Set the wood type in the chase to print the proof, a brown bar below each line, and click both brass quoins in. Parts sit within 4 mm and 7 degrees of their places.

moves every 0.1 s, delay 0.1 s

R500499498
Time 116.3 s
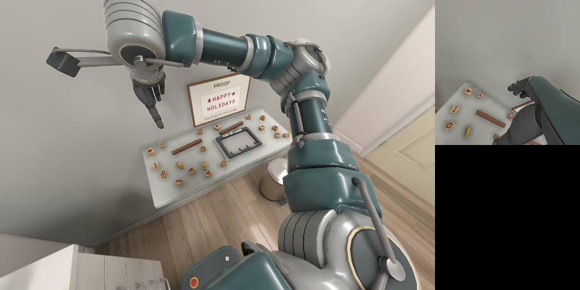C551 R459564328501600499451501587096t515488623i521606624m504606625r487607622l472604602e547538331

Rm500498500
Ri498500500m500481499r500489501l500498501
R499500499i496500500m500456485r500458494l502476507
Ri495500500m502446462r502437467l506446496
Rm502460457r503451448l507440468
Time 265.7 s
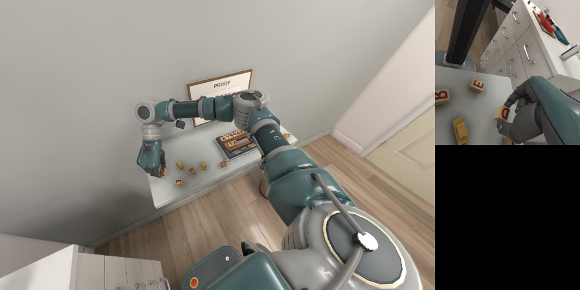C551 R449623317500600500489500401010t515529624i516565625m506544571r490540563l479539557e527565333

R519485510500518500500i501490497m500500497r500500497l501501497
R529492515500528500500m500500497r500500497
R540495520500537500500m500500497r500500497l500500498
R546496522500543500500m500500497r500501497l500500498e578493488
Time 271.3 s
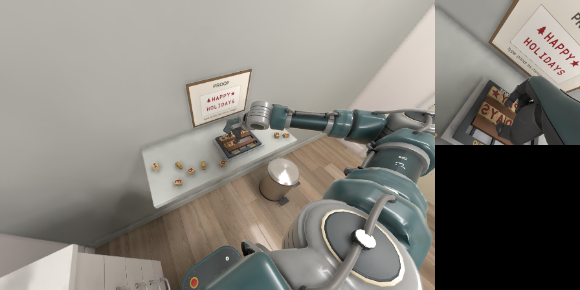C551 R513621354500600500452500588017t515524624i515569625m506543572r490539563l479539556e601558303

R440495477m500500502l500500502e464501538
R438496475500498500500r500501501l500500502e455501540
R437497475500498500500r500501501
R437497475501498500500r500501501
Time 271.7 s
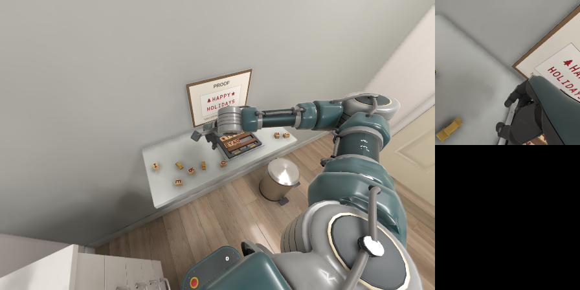C551 R488620344500600500450500586017t515524624i515569625m506543574r490540565l478539559e583558320

R437499475501498500500
R437500475500497500500e435504526
R438502475e434504520
R440502476500498500500e435504514
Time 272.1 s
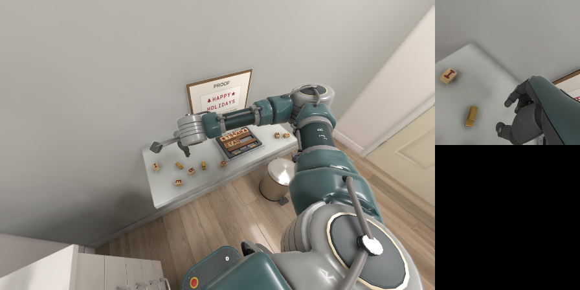C551 R462620334500600500447500585017t514524624i515569625m506543574r490540566l478539559e556561332

R444504477500498500500e439506508
R453504481501498500500e449507503
R463504485e461506500
R476507490500499501500e476504499
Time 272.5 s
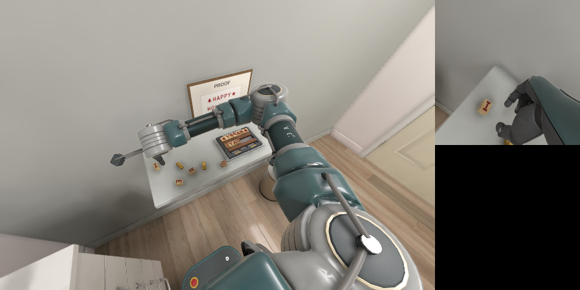C551 R442622326501600500445500583017t515524624i515569625m506543574r490540566l478539559e533563334

R486509494e487505499
R494506497
hold
hold
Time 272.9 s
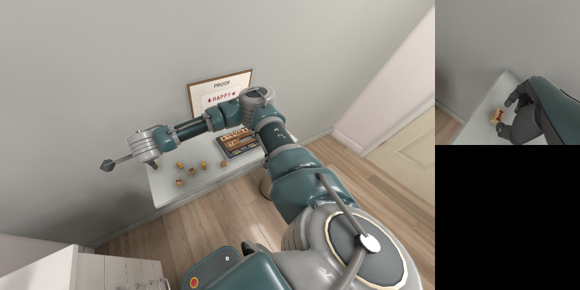C551 R438624325500600500445500583017t514524624i515569625m506543574r490540566l478539559e529564333

hold
R500505499
R500510500501500500500
R500513500
R500511500
R500507499
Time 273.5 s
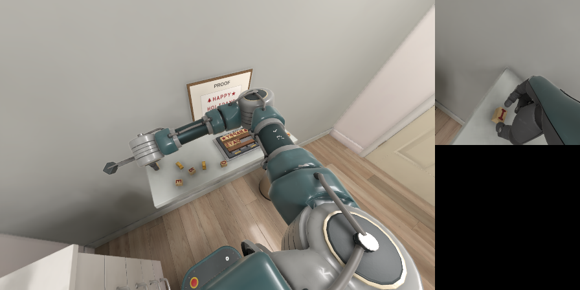C551 R438628325500600500444500583017t515524624i515569625m506543574r490540566l478539559e529567333

hold
hold
hold
R499500499t501504500i500497500
R499501500
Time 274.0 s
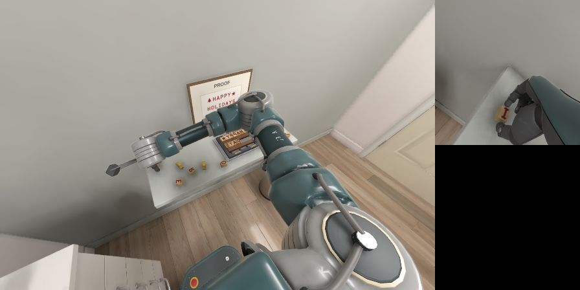C551 R438630325500600500445500583016t515525624i515569625m506543574r490540566l478539559e529567333

Rt501504500i500497500
R500499499t500504500i500497500
R500495498i500497500
R499491498t500501500i500499500
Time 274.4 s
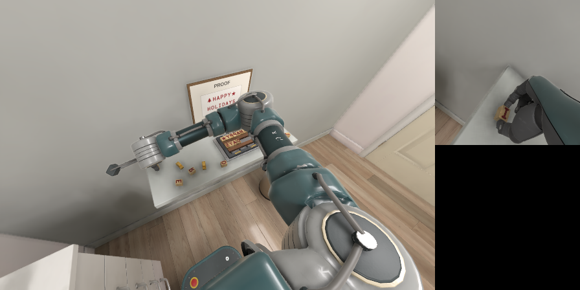C551 R438629326500600500445500583011t515528624i515566625m506543574r490540566l478539559e530567333

R499487499t500505499i500494499m500500499r500500499l501500499
R500485499t501509497i501490497m500500497r500500497l501500497
R505482501t501510497
R511481503t501511497i502489497m500500497r500500497l501500497
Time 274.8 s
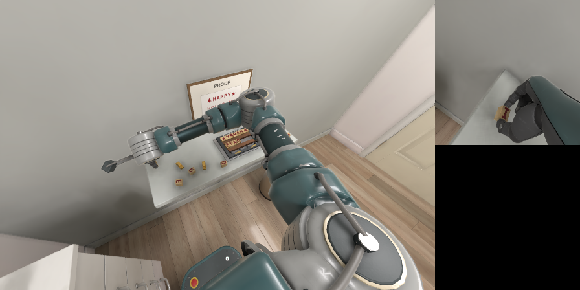C551 R439623326500600500445500583010t515529624i515565625m507543572r490540563l479539557e531564333

R523485507m500500497r500500497e526488502
R535491512499501499500m500500497l500500498e537491500
R546494517m500500497r500500497l500500498e550494497
R553496519500502500500e560494493
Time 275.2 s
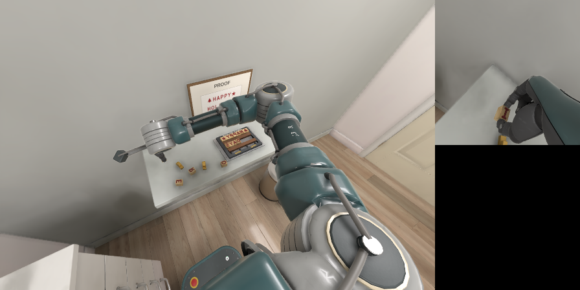C551 R452619331500600500445500584010t515529624i516565625m507543568r490540560l479539554e546561333

R557498520500502500500m500500497r500501497l500501498e562497487
R558496521500502500500e564496482
R558497521500502500500m500500497e563495476
R558499520m500501498r499501499l500501499e560496471
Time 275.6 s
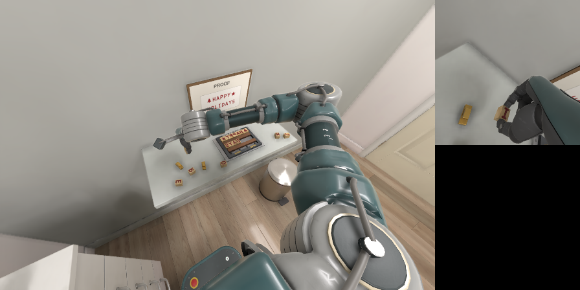C551 R476617341500600500448500585010t515529624i516565625m507543565r491541557l479540552e572558326

R558499521500502499500
R558501521500502499500
R558501521500502500500m500501499r500501499l500501499
R557502521500502500500
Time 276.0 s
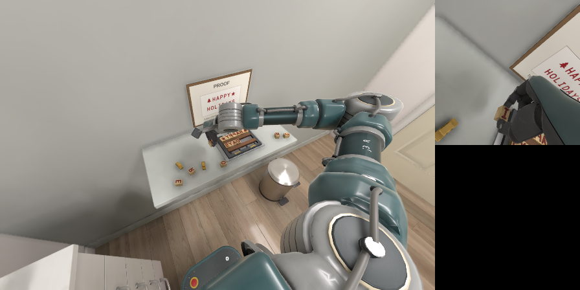C551 R501618350500600500450500587010t515529624i516565625m507545563r490542557l478541551e594558311

R554503519500502500500
R549503518500502500500
R541504515
R533504511500501499500
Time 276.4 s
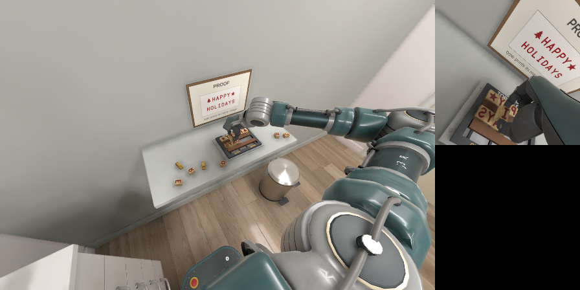C551 R522619359500600500452500588011t515529624i516565625m507545563r490542556l478542551e606557298

R522505507
R512505503
R504504501
hold
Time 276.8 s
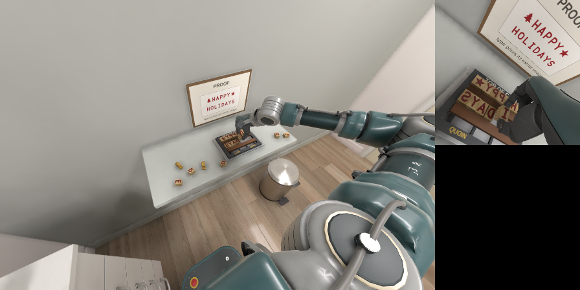C551 R528622361500600500453500588011t515529624i516565625m507545563r490542556l478542551e608557295

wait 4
R499499498
hold
hold
R499499499
hold
hold
R501500498501501501500
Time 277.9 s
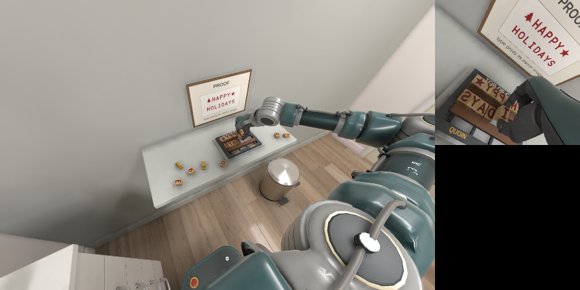C551 R528622361501600500453500588011t515529624i516565625m507545563r490542556l478542551e608557295

R503501498501502501500
R503503498
R501504499
R500505499
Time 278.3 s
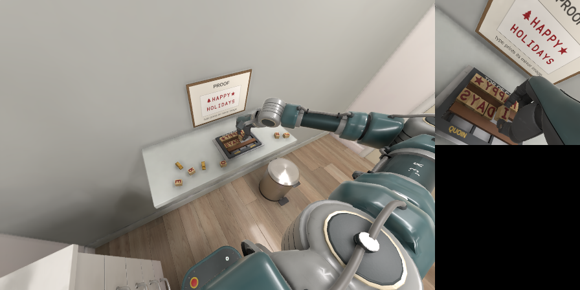C551 R529623361500600501454499589011t515529624i516565625m507545563r490542556l478542551e608557294

R499505499
R499505499
R500505498
R500505498
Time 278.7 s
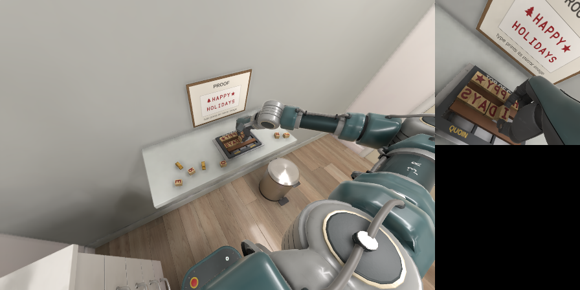C551 R529625361500600501454499589011t515529624i516565625m507545563r490542556l478542551e608557294

R498504498
R496502498
R497501498
R499501498
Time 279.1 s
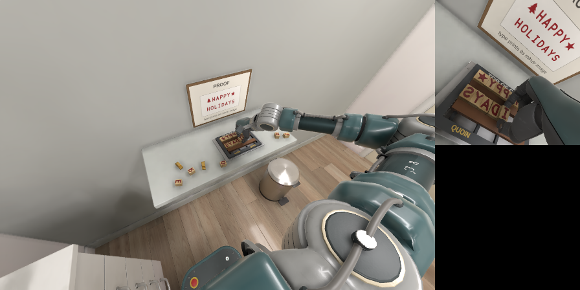C551 R528627361500600501454499589011t515529624i516565625m507545563r490542556l478542551e608557295

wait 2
Rt502510498r500501500
Rt501505499i500495499
Rt500499500i500501500r500499500
Rr500499500
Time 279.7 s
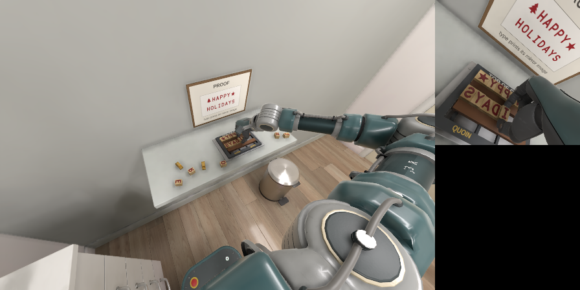C551 R528627361500600501454499589011t515529624i515565625m507545563r490543556l478542551e608557295

Rt500498500i500501500
Rt500498500i500502500
Rt500498500
Rt500498500
Ri500502500
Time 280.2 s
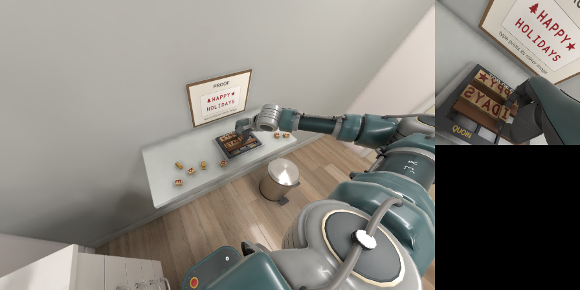C551 R528627361500600501454499589014t515527624i515567625m507545563r490542556l478542551e608558295

R499499499t500498500
R499497499
R499494499
R499490498m500499504r500499502l500499501
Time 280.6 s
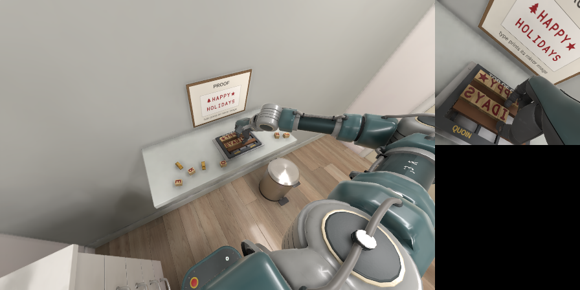C551 R528626361500600500454499589017t515525624i515569625m507545563r490542556l478542551e608557295

R504489499500504500500m500499506r500499506l501498505
R511490500500509500500t500499500m500500506r500499506l500499504
R523491503500520500500m500500506l500500504
R536493506500533500500m500500505r500500502l500499504
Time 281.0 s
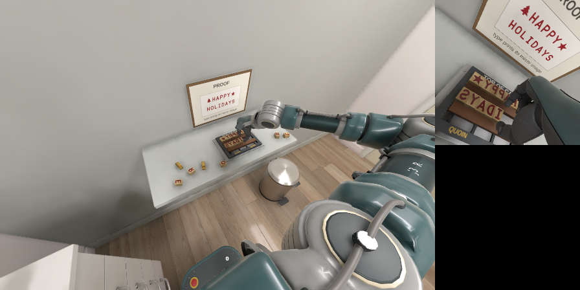C551 R531622361500600500463499593017t515525624i515569625m507544569r490541562l478540555e609557292

R545495508500542500500m500500502r500500502
R550495509500547499500m499500502r500500502l501499503
R552496509500549499500r500500502
R553498509500549499500r500500502
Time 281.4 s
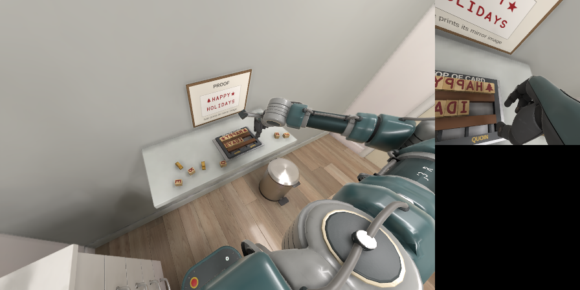C551 R551620365500600500524500597017t515525624i516569625m506544573r490541564l479539559e610556291

R553500509500549500500m500500501
R553501509500548500500
R549503508500545499500
R543504507500541499500
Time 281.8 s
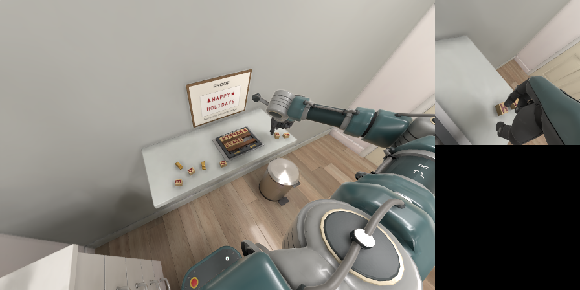C551 R573621370499600500581501559017t515525624i516569625m506544574r490540566l479539560e608557294

R532506505500531499500
R521508502500520499500
R511507500500510499500
hold
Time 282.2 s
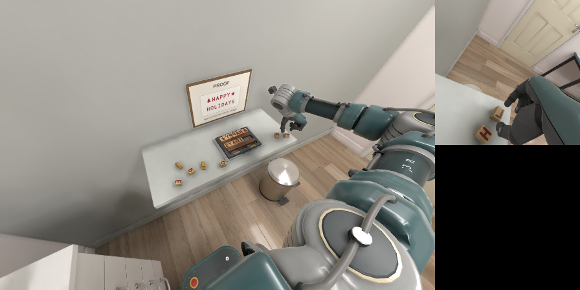C551 R586624372500600500597500522017t515525624i516569625m506544574r490541566l479539560e605558298

hold
R499500499500500500500
R500505499
R501510498
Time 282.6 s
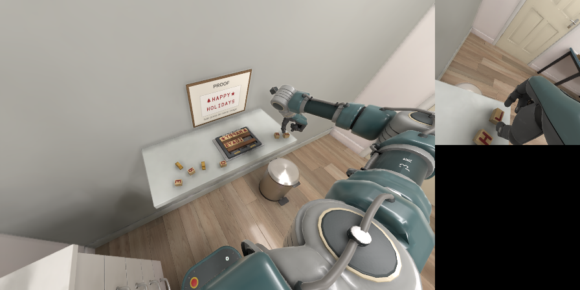C551 R586625372500600500598500521017t515525624i516569625m506544574r490541566l479539560e605558298

R501512498
R500511499
R499506499
hold
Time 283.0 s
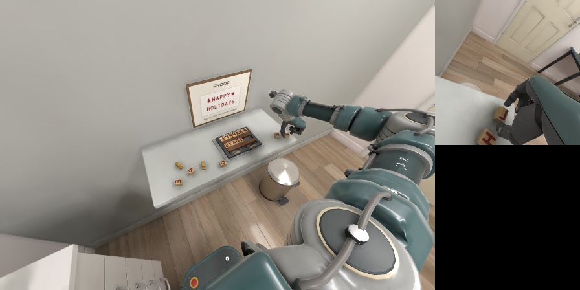C551 R586630372500600500598500521017t515525624i516569625m506544574r490541566l479539560e605559299

hold
hold
R500500499t500503500i499497500
R500501499
Rt500503500i500496500
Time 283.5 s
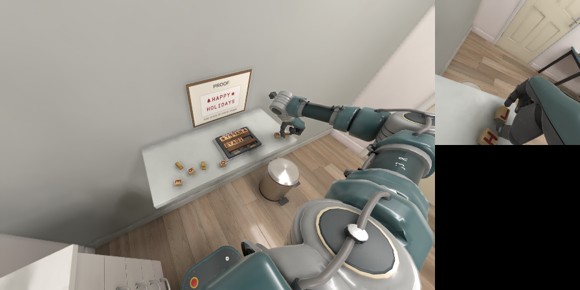C551 R586630372500600500598500521015t515526624i515568625m506544574r490541566l479539560e605559299

Rt500503500i500496500
R500495499i500496500
R500491499500500501500t500499500i500499500
R500487498t501503499i501495498m500500499r500500499l500500499
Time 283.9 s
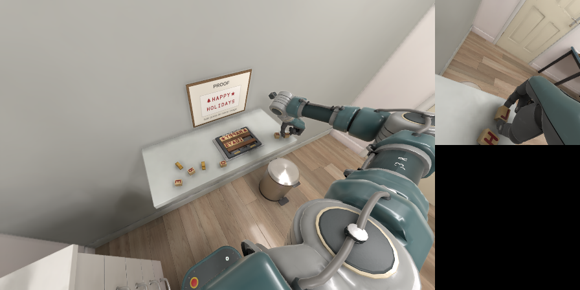C551 R587629372500600500598500521012t515528624i515566626m506544574r490541566l479539560e605558298

R499484498t501508498i501491497m500500497r500500497l500500497
R493480498501494500500t501511497i501491497l501500497
R485479497500487500500i501492498m500500497r500500497
R473484494500474500500m500500497r500500497l501501497
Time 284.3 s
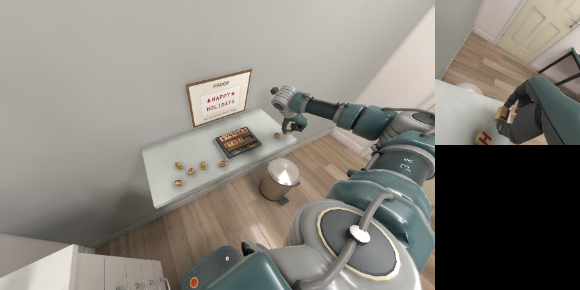C551 R585622372499600500596501527011t515528624i515564625m506544571r490540563l479539557e607557296

R462491492500463500500m500500497
R455495491500455500500t500509498i501491498m500500497r500500497l500500498
R452496491500452500500m500500497r500500497l500500498
R450498491501451500500
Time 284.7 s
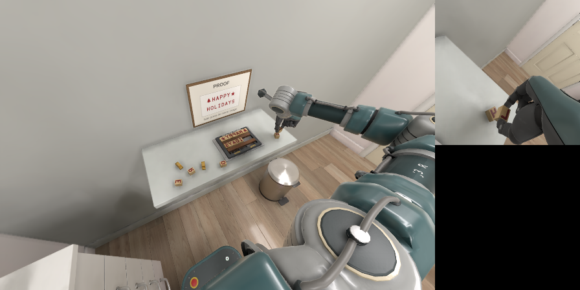C551 R569619369500600499568501574011t515529623i515564625m506544567r491540560l479540554e610556291

R450499491501452500500t501509498m500500497r499501498l500501498
R450501491500452501500
R451502492500452501500
R455503492500456501500m500501498r500501499l500501499
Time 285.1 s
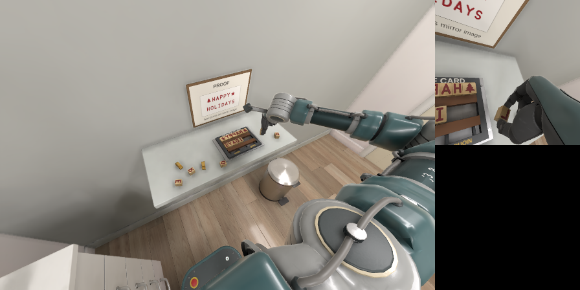C551 R548619366500600500503500600011t515529624i515564625m506544564r490541557l479541552e611555289

R462505493500463501500
R473506495500474501500
R483506497500484501500r500501499
R493503498500493500500
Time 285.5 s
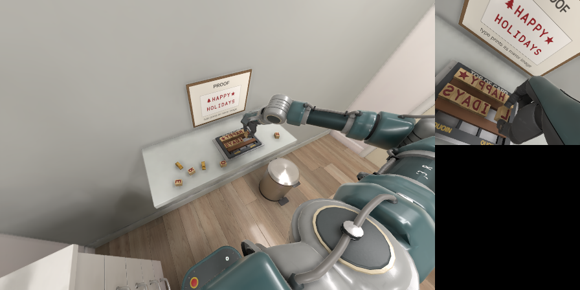C551 R534621363500600500457500590011t515529624i515564625m506545562r490542557l478542551e609556292

R498501498500498500500
hold
hold
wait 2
R500501499
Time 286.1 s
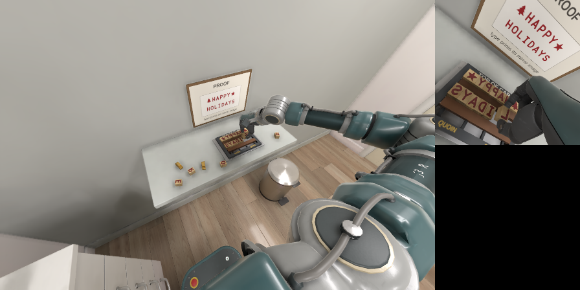C551 R533622363500600500454500589011t515529624i515564625m506545562r490542556l478542551e609556292

R500503499
R499504498
R499505498
R499505498
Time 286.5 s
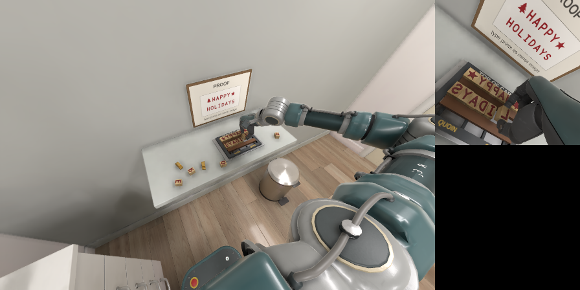C551 R533623363500600500454500589011t515529624i515564625m506545562r490542556l478542551e609556293

R500505499
R500505499
R500505499
R499504498
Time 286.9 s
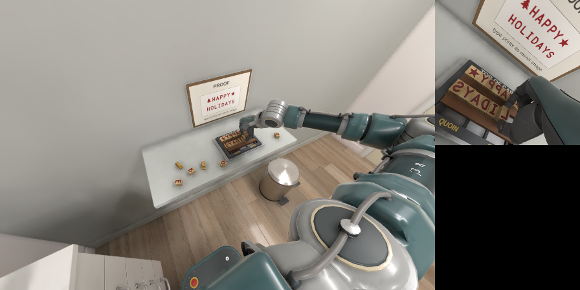C551 R533626363500600500454500589011t515529624i515564625m506545562r490542556l478542551e609557293

R498502498
R498501498
R499501499
R499501499
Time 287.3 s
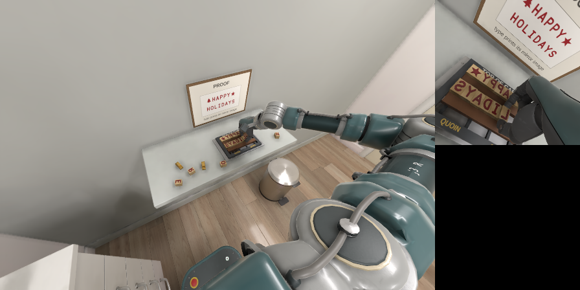C551 R532627363500600500454500589011t515529624i515564625m506545562r490542556l478542551e609557294

hold
hold
Rt500505499i501495499
Rt500501500i500499500
Rt500499500i500501500
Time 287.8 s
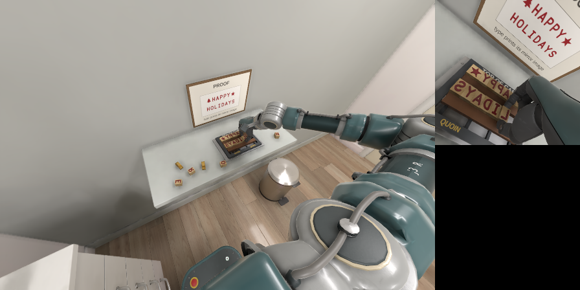C551 R532627363500600500454500589012t515528624i515564625m506545562r490542556l478542551e608557294

Rt500499500i500502500
Rt500498500i500503500
hold
hold
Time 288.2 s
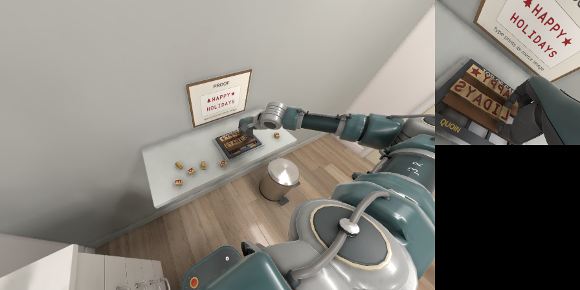C551 R532627363500600500454500589014t515526624i515566625m506545562r490542556l478542551e608557294

hold
R500499498i500502501
R500498498t501499500
R500495499i500502500
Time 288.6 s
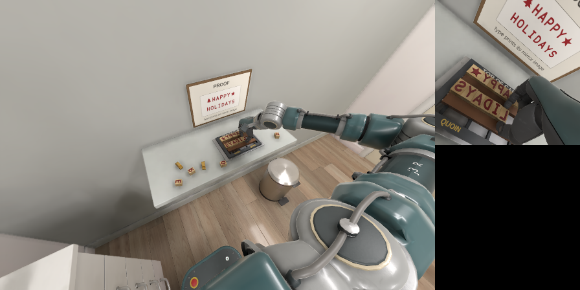C551 R532627363500600500454500589016t515525624i515567625m506545562r490542556l478542551e609557294

R499491499t500501500
R497489496500497500500t499500500i500501500m500499505r500498503l501498502
R494490491500491500500t500499500i500501500m500499506r500498506l500498505
R488492483500481500500m500500506r500498506l501498505
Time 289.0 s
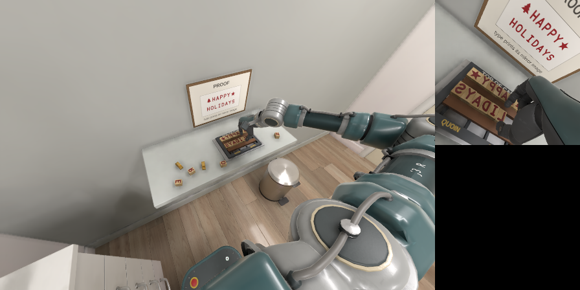C551 R531623362500600500449500586016t515525624i515569625m506544566r490541559l479540553e609556292

R481494474500469500500m500500502r500500503l500499502
R476496467500461500500m500500502r500500502l500500502
R473497464500457500500m500500502r500500502l500500502
R471498463500455500500m500500502
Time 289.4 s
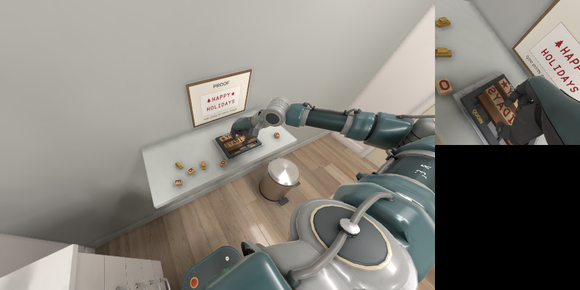C551 R522621349500600500413500549017t515524624i515569625m506544570r490540563l478539557e609556292

R471499463500454500500m500500502r500500502l501500502
R472501464499456500500m500500502r500500502
R474503466499459500500m500500502
R479505472499466500500m500500502l500500501
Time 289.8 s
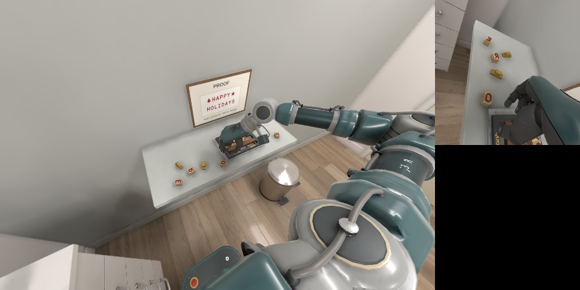C551 R511622335500600500401500488017t515524624i515569625m506544572r490540565l479539559e604559300

R486508480500477500500m500500502e488501517
R492508488500487500500
hold
hold
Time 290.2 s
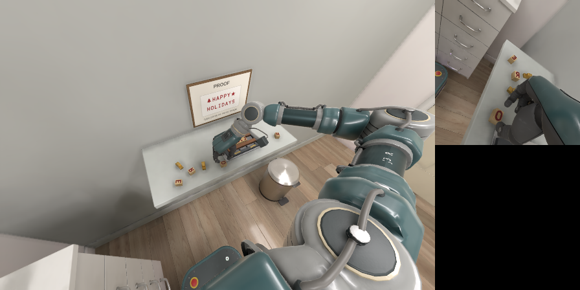C551 R507624329500600500406500466017t515524624i515569625m507544574r490540566l479539560e600560305

hold
R500500499500500500500
hold
hold
R499504499
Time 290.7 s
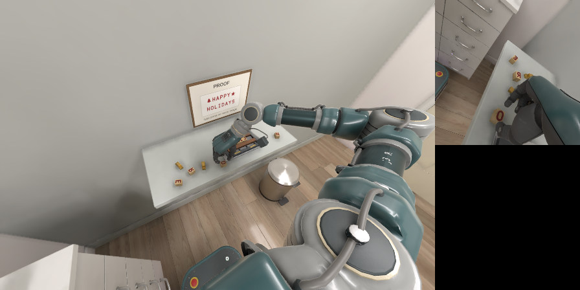C551 R508625330500600500406500466017t515524624i515569625m507544574r490540566l479539560e600560305

R498509499
R498512499
R499511499
R500507499
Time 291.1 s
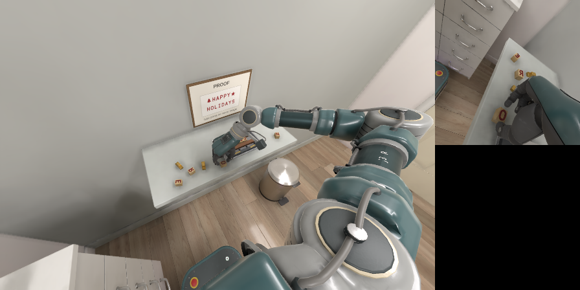C551 R507629330500600500406500466017t515524624i515569625m507544574r490540566l479539560e599561306

hold
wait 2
R500500499500499500500t500504500i500496500
R500501499
Ri500496500
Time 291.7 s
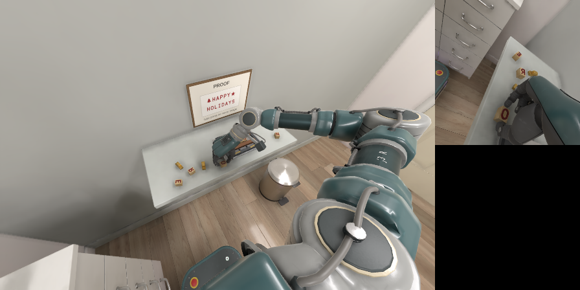C551 R507630330500600500406500465014t515526624i515567625m507544574r490540566l479539560e599561306

Rt500503500i500496500
R499496498t500501500i500499500
R499491499t500504499i500495499m500500499r500500499l500500499
R500487499t500509498i501491497m500500497r500500497l501500497
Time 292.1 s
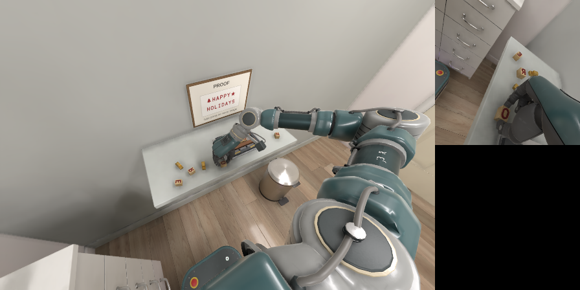C551 R507629330500600500406500465012t515528624i515566626m507544574r490540566l479539560e599561306

R501484499500501500500t501510498i502490497
R504481504500507500500t501511497i502489497m500500497r500500497l501501497
R509480511500514500500m500500497r500500497l501500497
R519485521500526500500m500500497r500500497l500500498
